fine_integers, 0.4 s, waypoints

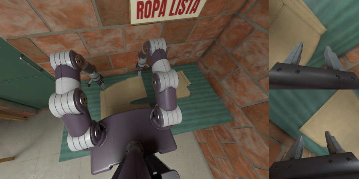R 531 -207 936, 0 0 -100, -81 58 0, 61. L 485 183 931, 0 0 -100, 83 55 0, 61. Base. Camera 6 -15 1653, 45 -11 -89, -24 -97 0
53144,-20724,93630,-14373,27911,52,6102,48456,18293,93125,14878,27658,-56,6102,0,0,0

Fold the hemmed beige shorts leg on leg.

56517,-20287,89168,-17955,25637,-154,5702,49403,20076,88660,18668,25149,61,5702,1,0,0
